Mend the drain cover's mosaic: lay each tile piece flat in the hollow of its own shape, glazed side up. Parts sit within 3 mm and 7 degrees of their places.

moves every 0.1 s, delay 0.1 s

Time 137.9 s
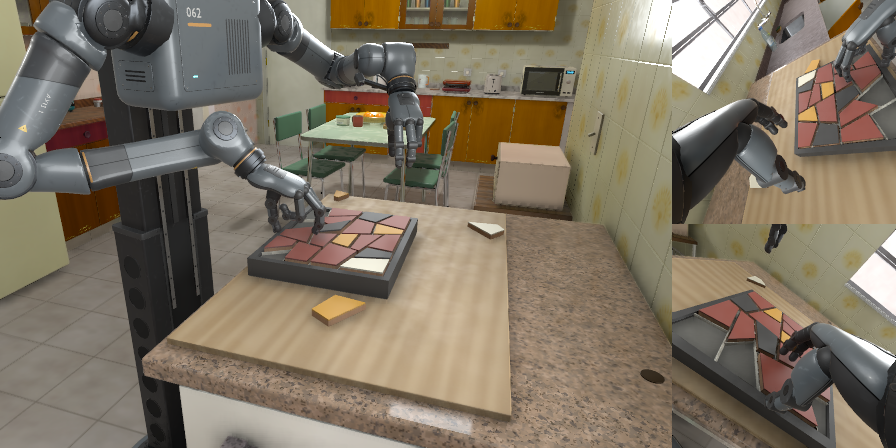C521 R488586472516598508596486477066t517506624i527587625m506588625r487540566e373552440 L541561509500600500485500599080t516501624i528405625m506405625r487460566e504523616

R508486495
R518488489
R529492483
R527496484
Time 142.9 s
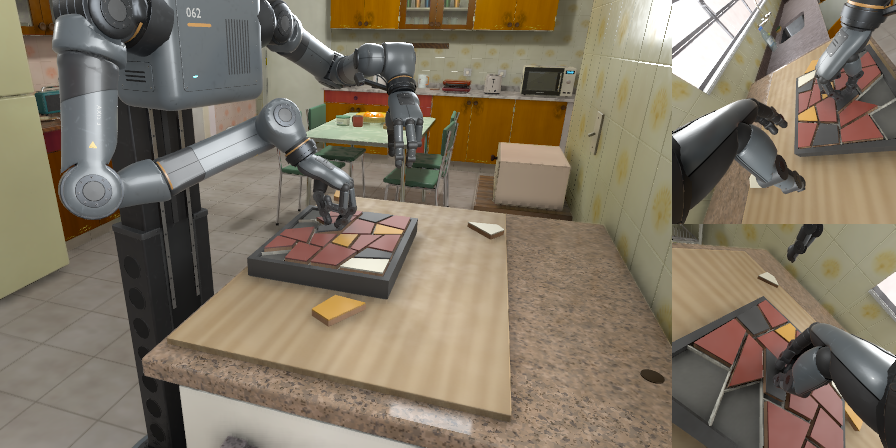C521 R506586480502600501598498481006t517536624i524558625m506558625r487540567e404563444 L541561509500600500485500599080t516501624i528405625m506405625r487460566e504524616

R498502500i500502500
R498502500
Ri500501500
R498502500
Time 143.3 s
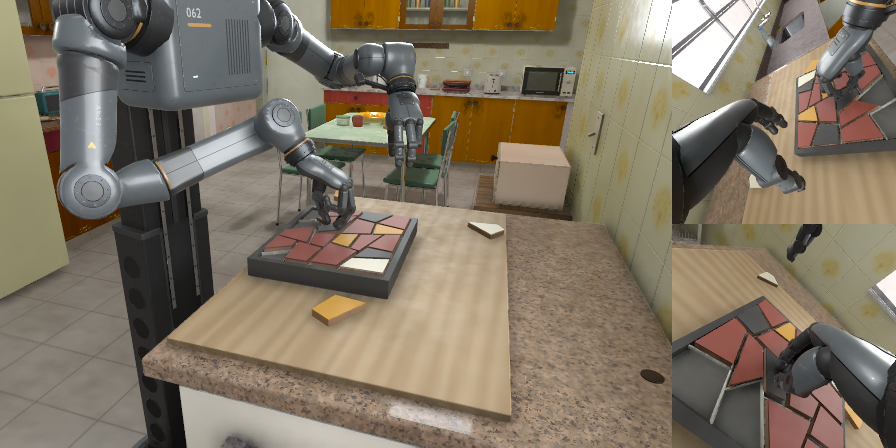C521 R506586480502600501598498480007t517536624i525560625m506558625r487540567e403563444 L541561509500600500485500599080t516501624i528405625m506405625r487460566e504524616

Ri500499500
R499501499
Ri500498500
R499500500
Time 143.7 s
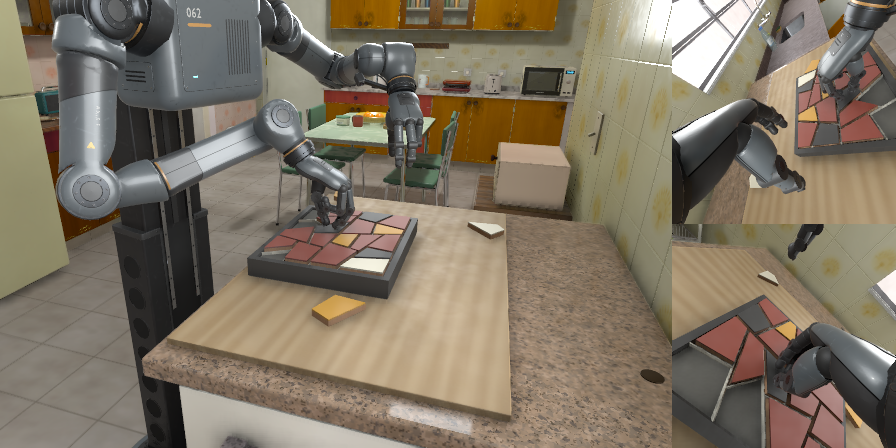C521 R505586480501600501598499480007t517536624i525559625m506558625r487540567e403563444 L541561509500600500485500599080t516501624i528405625m506405625r487460566e504524616

hold
R500499500
R500495500
R500490500
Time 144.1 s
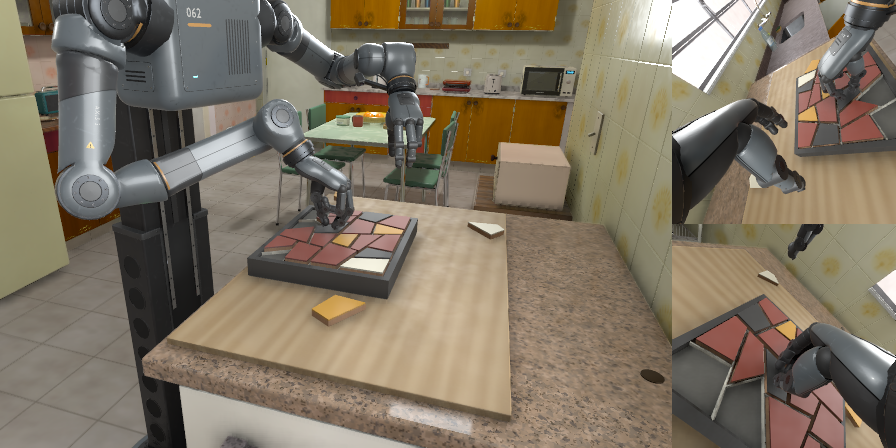C521 R505586480501600501598499480006t517536624i524558625m506558625r487540567e403563444 L541561509500600500485500599080t516501624i528405625m506405625r487460566e504524616

R500483499
R501476496
R501474490
R501474485
